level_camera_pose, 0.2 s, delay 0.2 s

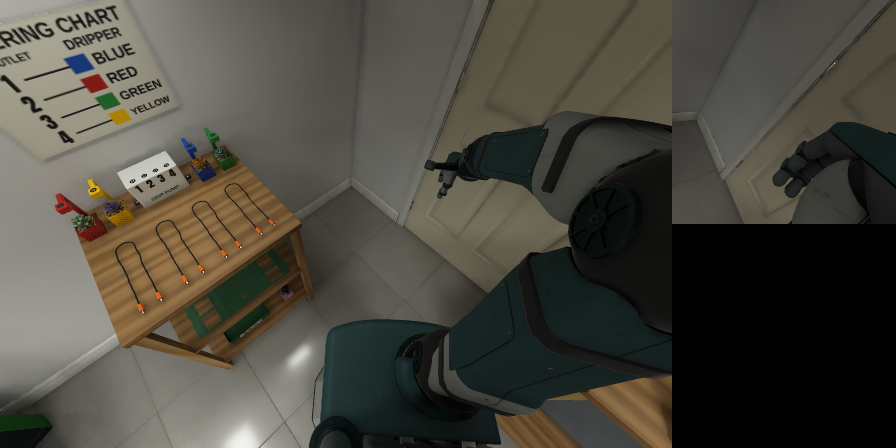R 283 521 468, -6 100 2, 35 0 94, 40, tips 15 19 125, 22 74 125, 4 75 125. Base. Head 3 56. Camera 756, 0 83 55, 100 0 0
R571630367494600502535500594040t500500500i500500500m500500500 B500500500 E500500

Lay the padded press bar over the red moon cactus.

R571630367494600502535500594041 B582490348
